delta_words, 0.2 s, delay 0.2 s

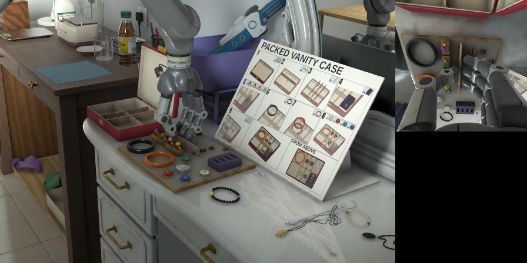R -41 559 1340, 0 100 -1, 82 0 57, 8, tips 0 -17 176, 30 14 178, 0 14 178, -30 14 178. Camera 613, 1 39 92, 100 -2 0

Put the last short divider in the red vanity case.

R down 8 tipaway 0 open 1t500499500i500500500m500500500r500500500
